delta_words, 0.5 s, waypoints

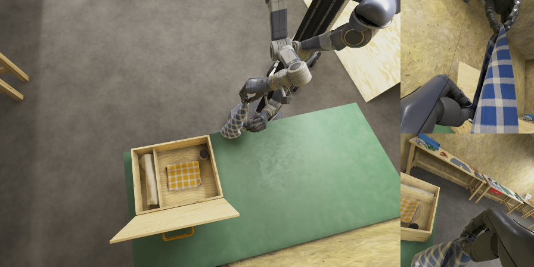R 199 809 493, -19 98 -5, -96 -18 21, 0, tips 15 43 123, 21 57 126, 5 53 125, -12 50 121, -28 52 110. L 241 1027 481, -91 19 -37, -13 71 69, 0, tips 13 -40 125, 17 -51 125, 4 -48 125, -13 -47 122, -28 -49 109. Base. Camera 2060, 0 92 39, 100 0 0

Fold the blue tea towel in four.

R away 1t502516493i499487495m500496498r500501500l500501500 L right 0 tipnear 1t505476489i502514495m501506497r500500500l500500500 B500500500
